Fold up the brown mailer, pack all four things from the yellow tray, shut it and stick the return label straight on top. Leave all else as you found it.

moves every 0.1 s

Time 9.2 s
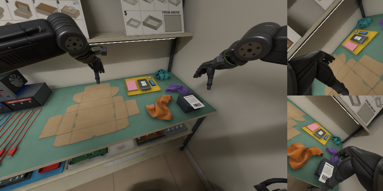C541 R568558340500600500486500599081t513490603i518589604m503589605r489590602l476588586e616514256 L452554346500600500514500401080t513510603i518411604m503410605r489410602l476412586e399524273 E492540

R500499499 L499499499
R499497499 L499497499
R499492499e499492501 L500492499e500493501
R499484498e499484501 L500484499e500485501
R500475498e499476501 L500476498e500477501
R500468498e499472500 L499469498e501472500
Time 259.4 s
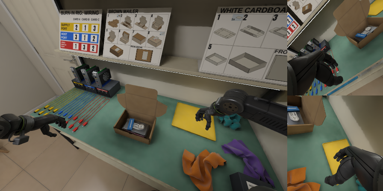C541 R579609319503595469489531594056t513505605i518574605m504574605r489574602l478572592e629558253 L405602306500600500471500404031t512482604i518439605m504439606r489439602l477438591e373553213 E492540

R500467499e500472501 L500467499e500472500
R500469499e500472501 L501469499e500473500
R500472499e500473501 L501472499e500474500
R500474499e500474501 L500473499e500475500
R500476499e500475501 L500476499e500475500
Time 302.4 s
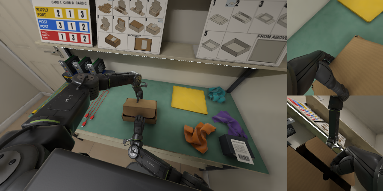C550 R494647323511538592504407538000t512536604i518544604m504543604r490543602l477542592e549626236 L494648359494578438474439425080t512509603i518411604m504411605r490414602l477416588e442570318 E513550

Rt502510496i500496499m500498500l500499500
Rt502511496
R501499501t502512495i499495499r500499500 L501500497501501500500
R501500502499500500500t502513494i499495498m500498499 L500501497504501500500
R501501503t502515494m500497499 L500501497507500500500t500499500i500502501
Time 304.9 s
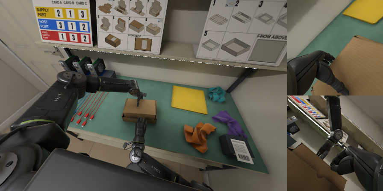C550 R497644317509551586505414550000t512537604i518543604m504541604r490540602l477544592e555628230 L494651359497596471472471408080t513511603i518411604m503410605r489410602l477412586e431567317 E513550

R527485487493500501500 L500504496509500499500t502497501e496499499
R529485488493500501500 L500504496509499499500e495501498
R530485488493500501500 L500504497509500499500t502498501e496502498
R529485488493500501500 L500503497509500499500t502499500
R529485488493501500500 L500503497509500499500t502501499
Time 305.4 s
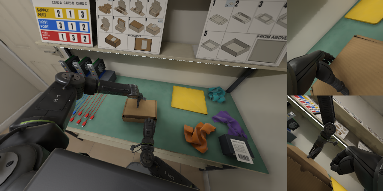C550 R509638312508560580506420560000t512537603i518543604m504541604r490540602l477544592e566627221 L494652358498599483472483406080t514511602i518411604m503410605r489410602l477412586e429567316 E513550

R527486489493501500500 L500504496508500499500t500502499
R519489492 L501503497506500499500t500503498
hold
R504498498499500500500 L500501498
Lt501502500
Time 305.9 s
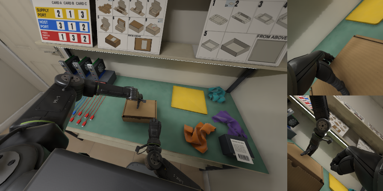C550 R515635310508565576507424564000t512537603i518543604m504541604r490540602l477544592e572626217 L494653358499599489472489405080t514514600i518411604m503410605r489410602l477412586e427569315 E513550

Lt500501500
Lt499501500
hold
L500495501500500500500
R500499499 L500485504498500500500
L495472507496500500500
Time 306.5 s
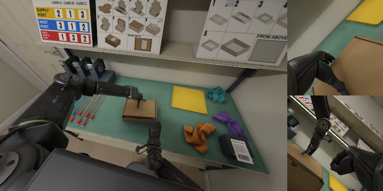C550 R515635310508565576507424564000t512537603i518543604m504541604r490540602l477544592e572626217 L494651358499599487472488405080t513515600i518411604m503410605r489410602l477412586e427568316 E513550

L486459506494500500500t499498502
L476452506494499501500t499497502e477467496
L466451506494498501500t500497502
L457458508496497501500t500498501
L449470511498495501500
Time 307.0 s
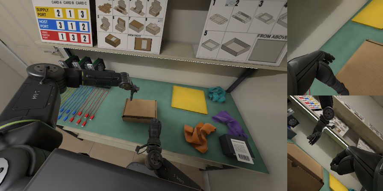C550 R515635310508565576507424564000t512537603i518543604m504541604r490540602l477544592e572626217 L482633362498598481474481405080t513511603i518411604m503410605r489410602l477412586e417556313 E513550

L443483515500493502500
L440492517501492502500e471494482
Re501499502 L439497518502491502500e476496483
L439500518502491502500e479497485
L449500515502492502500
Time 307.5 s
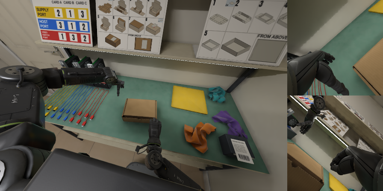C550 R515635310508565576507424564000t512537603i518543604m504541604r490540602l477544592e572626217 L457630369499598482486482403080t513511603i518411604m503410605r489410602l477412586e405553306 E513550

L469500509
hold
L497499500
hold
hold
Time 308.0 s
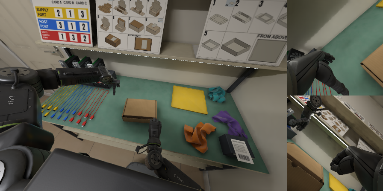C550 R515635310508565576507424564000t512537603i518543604m504541604r490540602l477544592e572626217 L451630371498598483489483402080t513511603i518411604m503410605r489410602l477412586e403553304 E513550

Rt503518492i499492497m500496498r500499499
Rt505529483i498486493m500493496r500498498e487501485
Rt507534476i498482490m501491495r500497498e474501469
Rt507533477i497481490e462500459
Rt507525481e455498457 L501499498
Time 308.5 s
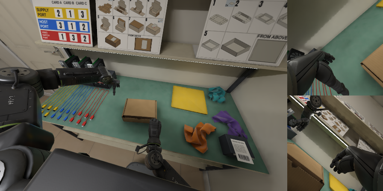C550 R515635310508565576507424564000t511555595i518537602m503536601r490537600l477544592e566627210 L451630371498598483489483402080t513511603i518411604m503410605r489410602l477412586e403553304 E513550

Rt506516488e451494459
R513500492498502501500t505510493i499491495m501499499r500503501l499502500
R530500483494505502500t503492503i500503500m500508502r500509502l500506500
R546500475490507503500t501471509i500516503m500519504r499518503l499514500
R553499470488508503500t501465509i501520503m499520504r500515501l500512500
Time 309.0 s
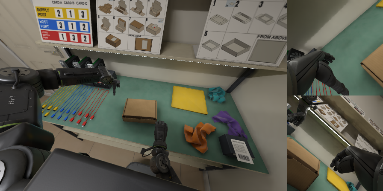C550 R525635305510571570512429570000t512553594i518540602m504538600r490550602l476553592e557624194 L451631371498598483489483402080t513511603i518411604m503410605r489410602l477412586e403553304 E513550

R555499469487509503500t501467510i501518503r500509500l500507500
R555499468487509503500t500468510r500507500l501506500
R555499469487509503500t501477507m501509502
R555499469487509503500i499503501l500503500e535481477
R556499469487508503500
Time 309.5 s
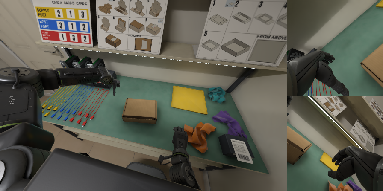C550 R548636292514583554524444579025t512521605i518558605m504558605r490559602l477561592e568616182 L451631371498598483489483402080t513511603i518411604m503410605r489410602l477412586e403553304 E513550

R556500468489508503500
R556501468491507502500
R556503467494506501500
R556503467497505500500e537455472
R555502467e532449471
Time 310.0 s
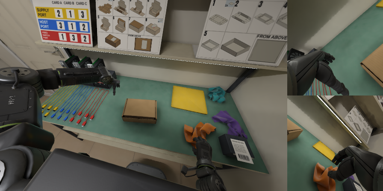C550 R568636279515588545531453582026t512520605i518558606m504558605r490559602l477561592e584602171 L451631371498598483489483402080t513511603i518411604m503410605r489410602l477412586e403553304 E513550

R555502467502502498500e519448470
R555502467506501497500e500453467
R555503468509500496500e467469463
R554503468511498495500e422496466
R554506466511497495500
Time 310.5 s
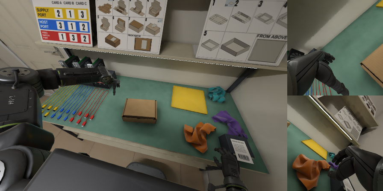C550 R593636267518582555529443577026t512520605i518558606m504559605r490559602l477561592e579586157 L451630371498598483489483402080t513511603i518411604m503410605r489410602l477412586e402553304 E513550

R550509464511497495500e372550514
R546511463512497496500
R545510465515496496500e448544537
R549508466517496495500e489534531
R554507466519496494500
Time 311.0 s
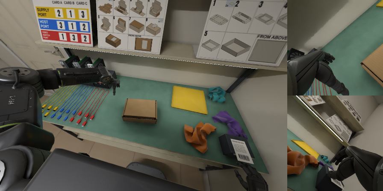C550 R615640253519569570520427566026t512520605i518558606m504559605r490559602l477561592e546604165 L451631371498598483489483402080t513511603i518411604m503410605r489410602l477412586e403553304 E513550

R556508467519496494500
R555514475518496494500
R551522487515496494500
R539533506510497496500
R525538520
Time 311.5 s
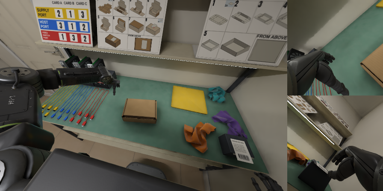C550 R634649247519550585511413549026t512520605i518558606m504559605r490559602l477561592e561615178 L451630372498598483489483402080t513511603i518411604m503410605r489410602l477412586e403553304 E513550

R513529520
R505515512
hold
hold
R500500500500500500500
